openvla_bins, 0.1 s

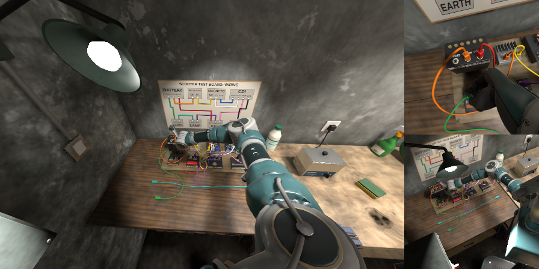R -189 128 855, -67 63 39, 42 -10 90, 0, tips 4 35 123, 18 52 125, 7 44 68, -10 41 59, -22 40 53. Base. Camera 718, 0 -75 -66

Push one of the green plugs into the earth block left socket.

128 128 128 136 121 122 22 130 128 128 128 129 128 128 127 130 128 128 128 128 128 128 128 128 128
